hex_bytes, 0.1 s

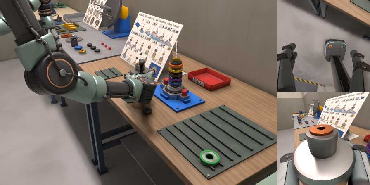R -10 420 940, -6 17 98, 100 0 6, 42, tips 0 -31 146, 12 30 148, -12 28 148. L -446 371 1195, 0 100 0, 76 0 -64, 126, tips 0 75 145, 12 -74 147, -12 -74 147. Base. Camera 550, -1 48 88, 100 3 0

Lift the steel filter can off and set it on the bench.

8008008008008008004BE8006FD80180087E80080087B807800800800800800800000800800800800800800800800800800800800
